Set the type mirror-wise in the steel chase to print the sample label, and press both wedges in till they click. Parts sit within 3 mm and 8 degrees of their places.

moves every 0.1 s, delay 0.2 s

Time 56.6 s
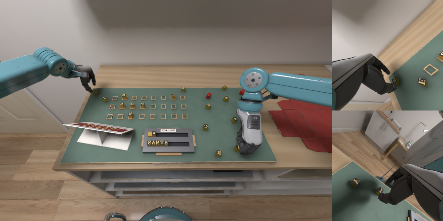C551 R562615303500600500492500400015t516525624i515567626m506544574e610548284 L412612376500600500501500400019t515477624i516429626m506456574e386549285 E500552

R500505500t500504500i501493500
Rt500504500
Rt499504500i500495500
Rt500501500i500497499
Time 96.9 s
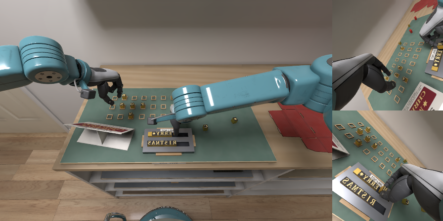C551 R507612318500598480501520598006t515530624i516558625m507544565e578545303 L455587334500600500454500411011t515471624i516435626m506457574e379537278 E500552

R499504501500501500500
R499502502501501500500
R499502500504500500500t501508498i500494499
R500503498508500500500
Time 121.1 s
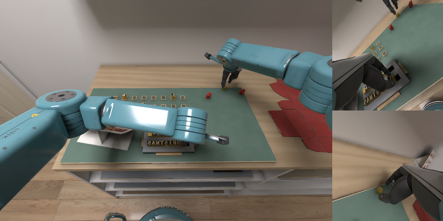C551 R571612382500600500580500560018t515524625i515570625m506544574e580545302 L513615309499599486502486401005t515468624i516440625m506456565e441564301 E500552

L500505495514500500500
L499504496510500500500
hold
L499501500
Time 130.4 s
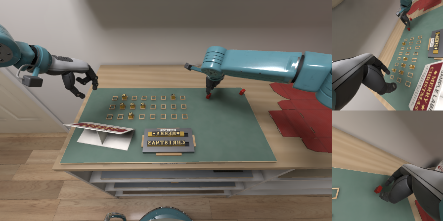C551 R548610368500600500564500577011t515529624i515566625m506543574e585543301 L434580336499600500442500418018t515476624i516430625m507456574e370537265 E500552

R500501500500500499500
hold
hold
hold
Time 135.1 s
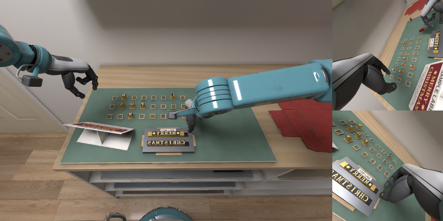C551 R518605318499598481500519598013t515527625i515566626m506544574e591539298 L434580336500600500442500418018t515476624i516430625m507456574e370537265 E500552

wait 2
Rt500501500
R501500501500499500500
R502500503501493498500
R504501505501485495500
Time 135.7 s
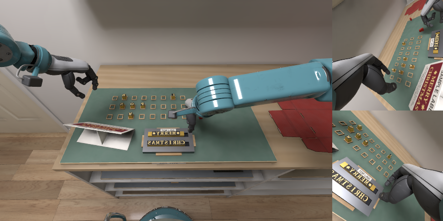C551 R519605318499598481499519598014t515527625i515567626m506544574e591539298 L434580336500600500442500418018t515476624i516430625m507456574e370537265 E500552

R506501508501476493500
R508501511501468491500e505488497
R509501512500465489500
R510501512500465487500
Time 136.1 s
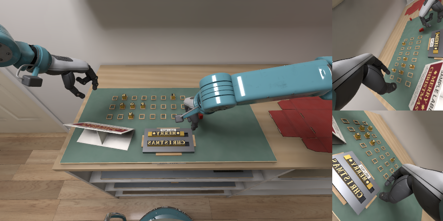C551 R521605322514598485470519593013t515527625i515567626m506544574e593536297 L434580336500600500442500418018t515476624i516430625m507456574e370537265 E500552

R510502511501465486500
R510502510502465487500
R511501510508464493500
R513501509512462500500e530498482
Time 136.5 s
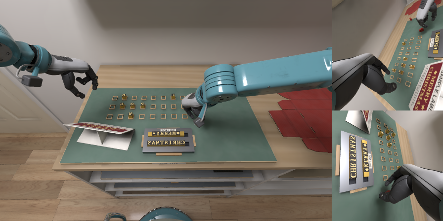C551 R527606327537593500432527568013t515527625i515567626m506544574e594532297 L434580336500600500442500418018t515476624i516430625m507456574e370537265 E500552

R515501508515460507500e539501473
R516501508514460510500
R513503507511467510500
R509505507508475508500e513492487
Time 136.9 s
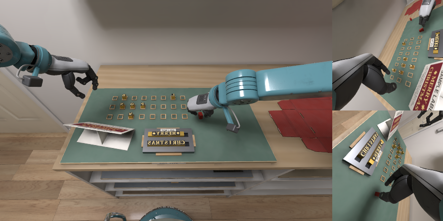C551 R532606332521591535404513524013t515527625i515567626m506544574e608532287 L434580336500600500442500418018t515476624i516430625m507456574e370537265 E500552

R507506505505479507500
R506509505504484505500
R504515505504491503500e500508501
R502514502502496501500e502515500
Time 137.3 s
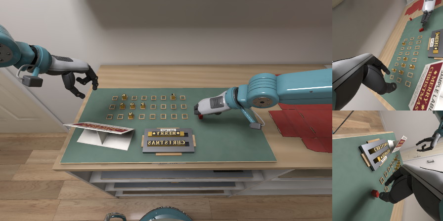C551 R535609335498588547400501494013t515527625i515567626m506544574e611528284 L434580336500600500442500418018t515476624i516430625m507456574e370537265 E500552

R501507501
hold
hold
R500509503e498510502
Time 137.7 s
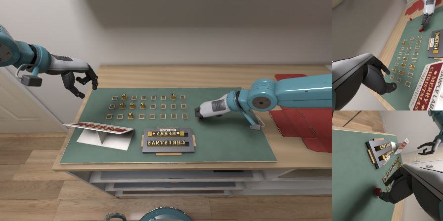C551 R535612336496588548400501490013t515527625i515567626m506544574e611531284 L434580336500600500442500418018t515476624i516430625m507456574e370537265 E500552

R500517506e499517502
R500518506e496518504
R499513504e498514502
R499507502500499500500e500510500
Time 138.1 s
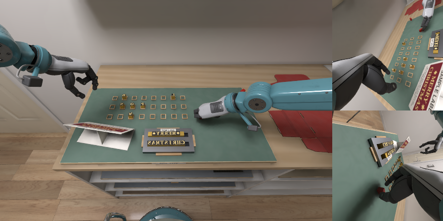C551 R535618337496588548400501490013t515527625i515567626m506544574e611536285 L434580336499600500442500418018t515476624i516430625m507456574e370537265 E500552

R500504502e501508499
Re501504499
hold
hold
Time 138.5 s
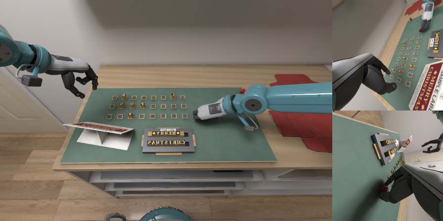C551 R535619338496588548401501489013t515527625i515567626m506544574e611540284 L434580336500600500442500418018t515476624i516430625m507456574e370537265 E500552

Rt500506500i500494500
hold
Ri500493500
Rt500505500i501493500
Rt500505500i501493500
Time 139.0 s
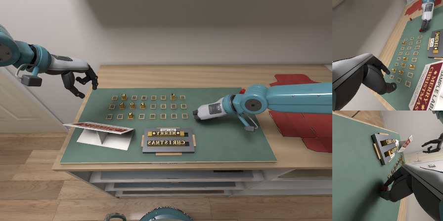C551 R535619338496588548401501490005t515532625i515561626m506544574e611540284 L434580336500600500442500418018t515476624i516430625m507456574e370537265 E500552

Rt500502499i501496499
Rt500506498i501493497m500500498
Rt501507497i501492496m500500497
R500494500t501509497i501491497m500500497
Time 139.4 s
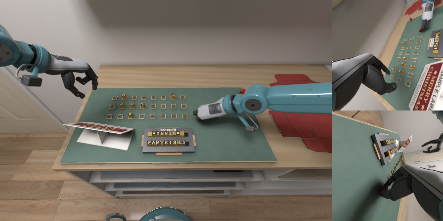C551 R535619338496588548401501490003t515533625i516558626m506544574e611540284 L434580336500600500442500418018t515476624i516430625m507456574e370537265 E500552

R500481500t501509498i501492498m500500497
R500470501497502500500t501508498m500500497
R500466503491505499500
R499474505482510499500m500500497
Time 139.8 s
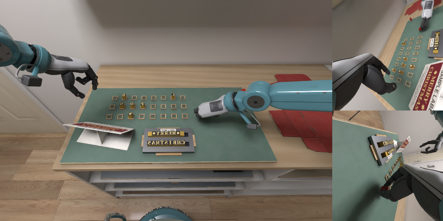C551 R535613338496588547400501491003t515533624i516558626m507544570e612537283 L434580336500600500442500418018t515476624i516430625m507456574e370537265 E500552

R499486508473515500500
R500496510467519502500m500500497e480501518
R500499510464520505500e478508519
R501500510464520508500m500500497e479512516
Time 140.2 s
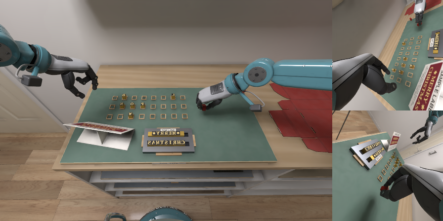C551 R535606340502599513401501511003t515533624i516558626m507544567e607534288 L434580336499600500442500418018t515476624i516430625m507456574e370537265 E500552

R502501510465520510500e481519513
R503502510466520512500
R503503509467520515500e485536506
R504505509470520516500e487542501
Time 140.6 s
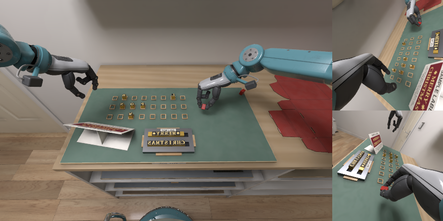C551 R535606342484592463408500539003t515533624i516558626m507544564e599542294 L434580336499600500442500418018t515476624i516430625m507456574e370537265 E500552

R505510507474518516500e486544498
R504516504481513513500e485538497
R502524502489507507500e483530497
R501522500496503503500
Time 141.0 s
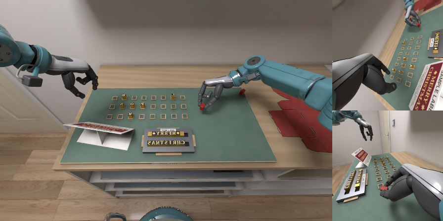C551 R535609344454566440420499561003t515533624i516558626m507544564e592559294 L434580336499600500442500418018t515476624i516430625m507456574e370537265 E500552

R500511500
hold
hold
R500501500500500499500
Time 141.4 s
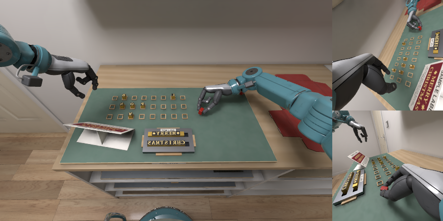C551 R535614344450562439422499563003t515533624i516558626m507544564e589564294 L434580336500600500442500418018t515476624i516430625m507456574e370537265 E500552

hold
hold
R501504502500500499500
R501509503
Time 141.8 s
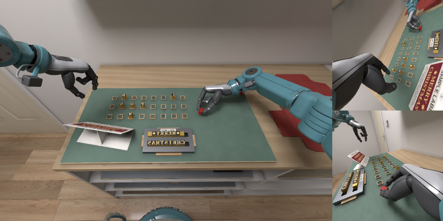C551 R535614344451562439422500563003t515533624i516558626m507544564e589564294 L434580336500600500442500418018t515476624i516430625m507456574e370537265 E500552

R501509502500500499500
R500506501
hold
hold
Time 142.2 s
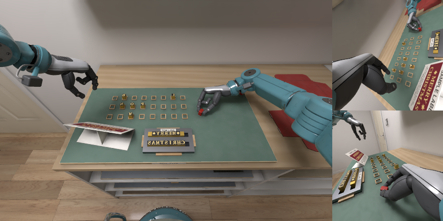C551 R536617345452563439422501563003t515533624i516558626m507544564e586565295 L434580336500600500442500418018t515476624i516430625m507456574e370537265 E500552

hold
Rt501504499i501496499
R500500500499500501500t499500500i500501500
Rt500499500
R500499499501500500500t500498500i500501500
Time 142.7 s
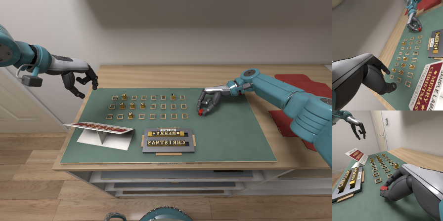C551 R536617345451562439422501563004t516533625i516559626m507544564e585565295 L434580336500600500442500418018t515476624i516430625m507456574e370537265 E500552

R500498499501500499500t500498500i499502500
R501496500t500497500i499503500
R503492504t500493500i499509500m500499503
R505488508t500496499i500507499m500499505
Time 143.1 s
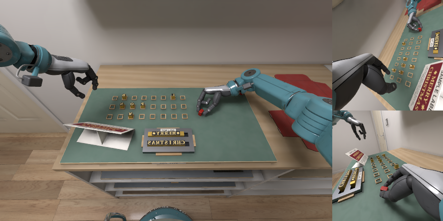C551 R536617345452563439422501563007t515530625i515561626m507544564e586564295 L434580336500600500442500418018t515476624i516430625m507456574e370537265 E500552

R506486509
R506486507
R504491504m500500502
Rm500500502
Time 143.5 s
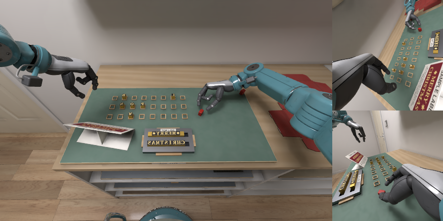C551 R538611348452563439422501563014t515526624i515567625m507543569e585562296 L434580336500600500442500418018t515476624i516430625m507456574e370537265 E500552

Rt500500501m500500502
Rm500500502
R501499501t500496500i500504500m500500502 L502500500t500503500i500497500
R505496503502504498500t500495500i500505500m499500502 L510503501
R512492505503510494500m499500502 L522506502
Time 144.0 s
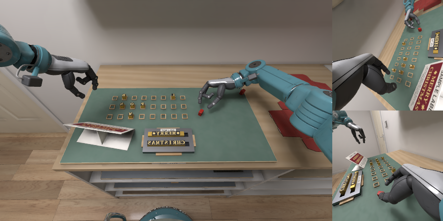C551 R539610348452563439422501563014t515526625i515568625m507543572e584561297 L434580336500600500442500418018t515476624i516430625m507456574e370537265 E500552

R523490508504517489500m500501502 L541511503500501500500
R529490512504523486500 L557514504
R532493515502526483500t500499500e539472480 L564517505
R533497516499527482500 L565517505500501500500e539507543
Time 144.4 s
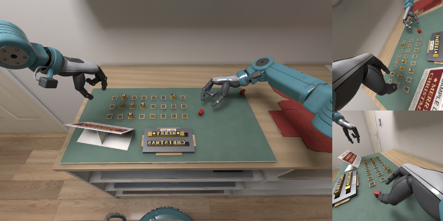C551 R545608352450571451435506576022t515522624i515573625m506543574e601556289 L447583337499600500442499419022t515479624i516427625m506456574e377539276 E500552

R533498516498529482500 L565518505e544508541
R532499515498530482500 L565517505501501499500e548509537
R530499513501531484500 L560515504
R527499511505531485500 L554513504
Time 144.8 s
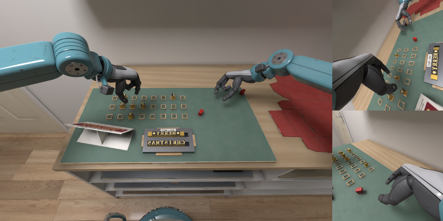C551 R559607359454584470474520594022t515521624i515573625m507544575e611543284 L474591339499600499441499419022t515479624i516427625m506456574e395542293 E500552

R524499510507531486500 L551514503500501500500
R524499512506531485500e501492499 L552514504
R526499514505532484500 L554514505
R529499516502534482500 L559515505501501499500e555510510
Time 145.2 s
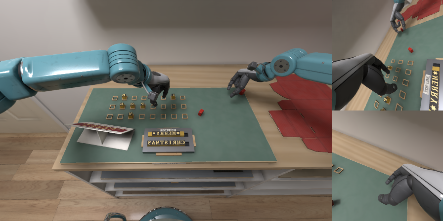C551 R571607364465594494521514597022t515521624i515573625m507544575e613535282 L498597341499600499440499420022t515479624i516427625m506456574e415547302 E500552

R529498518498535482500 L562516505e560508506
R528500518495533484500 L560517505501501499500e560508501
R525504515493529487500 L552518504
R517508509494519492500 L534516502
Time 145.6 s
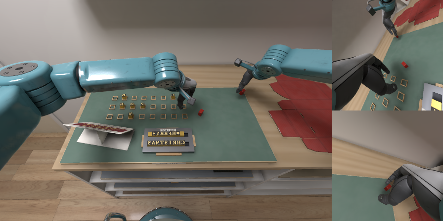C551 R583607372490599505565503576022t515521624i515573625m507544575e604534290 L523603343500600500439500421022t515479624i516427625m506456574e440550305 E500552

R508510504497510496500 L516513501501501500500
L504508501
R500503500
hold
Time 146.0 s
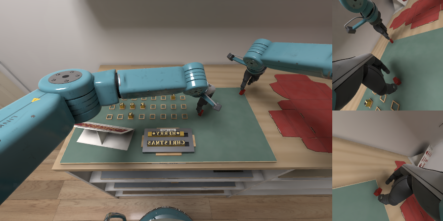C551 R590610375500600500581500558022t515521624i515573625m507544575e596537296 L535610343500600500438500421022t515479624i516427625m506456574e450554303 E500552

hold
L499510501t500498501i500503500
L499519502499499499500t500495501i500505500
L499518501t500495500
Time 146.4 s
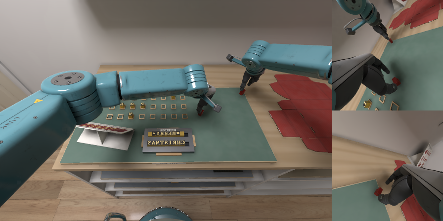C551 R590610375500600500581500558022t515521624i515573625m507544575e596537296 L535610343500600500438500421022t515479624i516427625m506456574e450554303 E500552

L499511501t500494500i500505500
L500505500t500495500i500505500
Lt500495500i500505500
L500500500t500495500i500505500
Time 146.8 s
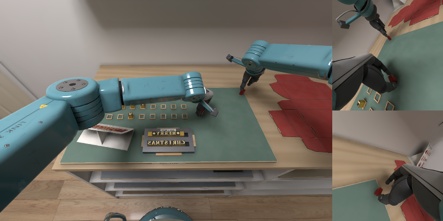C551 R590610375500600500581500558022t515521624i515573625m507544575e596537296 L535617344501600499439500421014t516473625i516433626m507456574e451558302 E500552

Lt500495500i500505500
Lt500497499i500504499
L500498500t500494498i500507498m500500497
L500490500
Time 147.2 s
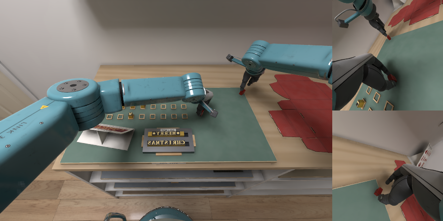C551 R590610375500600500581500558022t515521624i515573625m507544575e596537296 L535617344501600500439500421009t515470625i515436626m507456574e451558302 E500552

L499480499500499501500t500491498i501508498m500500497
L494476491499493501500m500500497e494485505
L487478480496485502500m500500497e491486505
L477487466493474504500e490492503
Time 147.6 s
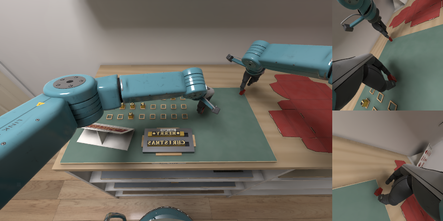C551 R590610375500600500581500558022t515521624i515573625m507544575e596537296 L534610342500600499442499418008t515469625i515437626m507456570e449554303 E500552

L470495457491467504500m500500497e492500501
L469500455490466503500e493506500
L473503460491469503500m500500497e495509499
L482505473494479502500
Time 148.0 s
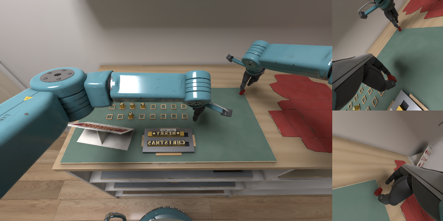C551 R590610375500600500581500558022t515521624i515573625m507544575e596537296 L523606326499599487481487403008t515469625i515437626m507456567e445553304 E500552

L491506486496490501500
hold
L499502499499499501500
hold
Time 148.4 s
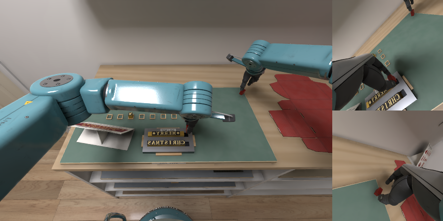C551 R590610375500600500581500558022t515521624i515573625m507544575e596537296 L518608318501598481500481402008t515469625i515437626m507456565e444556303 E500552

hold
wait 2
L501500500
hold
hold
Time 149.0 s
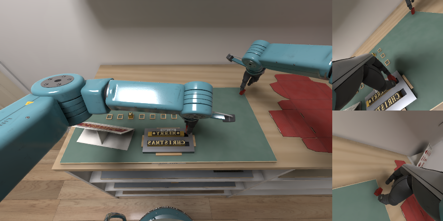C551 R590610375500600500581500558022t515521624i515573625m507544575e596537296 L518608318500598481501481402008t515469625i515437626m507456565e444556303 E500552

hold
L498507499501500499500
L497513499501500498500
L497513499
L498509500
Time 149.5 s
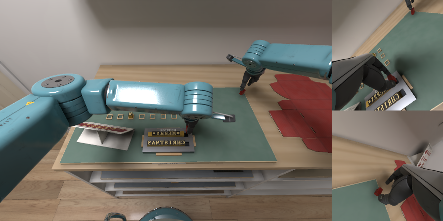C551 R590610375500600500581500558022t515521624i515573625m507544575e596537296 L517610318501598482500482402008t515469625i515437626m507456565e443557303 E500552

L499505501
L500502502501500500500
L500501500505500500500
L500502497509500500500
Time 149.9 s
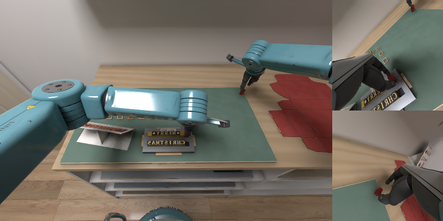C551 R590610375500600500581500558022t515521624i515573625m507544575e596537296 L517613318502598482500482402008t515469625i515437626m507456565e442559303 E500552

L500503495512500500500
L500503494513500500500
L501501496509500500500
hold
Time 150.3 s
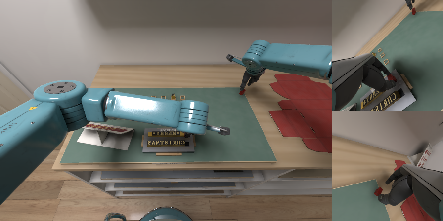C551 R590610375500600500581500558022t515521624i515573625m507544575e596537296 L517614317502600496500496400008t515469625i515437626m507456565e443560302 E500552

hold
hold
R500510500t500505500i500496500 L500500500500500501500t501496499i501504499
R500519501499500501500 Lt499500500i500501500
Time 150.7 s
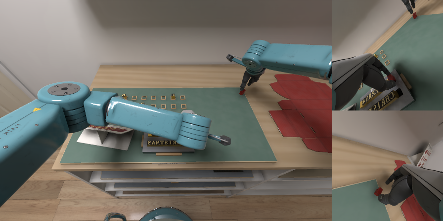C551 R590610375500600500581500558022t515521624i515573625m507544575e596537296 L517614317502600501500501400008t515469625i515437626m507456565e444560302 E500552

R500519501t500505500i500496500 L500500500t500501500i500499500
R500511500500500500500t500504500i500496500 L500499500500500499500t500502500i500498500
R500505500t500504500i500496500 L500498499t500502500i500498500
Rt500504500i500496500 L499496500t500503500i500497500
